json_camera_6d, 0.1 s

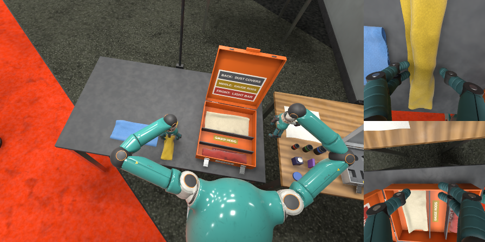R 520 47 1071, -3 40 92, -18 90 -39, 55, tips 0 -37 145, 12 36 147, -12 36 146. L -71 105 1176, -5 46 89, 99 13 -2, 60, tips 0 39 145, 12 -38 147, -12 -37 147. Base. Camera 1124, 5 -46 -89
{"right": {"position": [0.520, 0.047, 1.071], "rotation": [0.984, 0.174, -0.046, -0.178, 0.902, -0.394], "gripper": 0.055, "thumb": [0.000, -0.037, 0.145], "index": [0.012, 0.036, 0.147], "middle": [-0.012, 0.036, 0.146]}, "left": {"position": [-0.071, 0.105, 1.176], "rotation": [0.123, -0.880, 0.458, 0.991, 0.131, -0.016], "gripper": 0.060, "thumb": [0.000, 0.039, 0.145], "index": [0.012, -0.038, 0.147], "middle": [-0.012, -0.037, 0.147]}, "base": [0.000, 0.000, 0.000]}

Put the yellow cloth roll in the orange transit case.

{"right": {"position": [0.520, 0.047, 1.071], "rotation": [0.984, 0.174, -0.047, -0.178, 0.902, -0.394], "gripper": 0.056, "thumb": [0.000, -0.037, 0.145], "index": [0.012, 0.036, 0.146], "middle": [-0.012, 0.036, 0.146]}, "left": {"position": [-0.071, 0.110, 1.185], "rotation": [0.124, -0.881, 0.457, 0.991, 0.131, -0.016], "gripper": 0.060, "thumb": [0.000, 0.040, 0.145], "index": [0.012, -0.038, 0.147], "middle": [-0.012, -0.038, 0.147]}, "base": [0.000, 0.000, 0.000]}
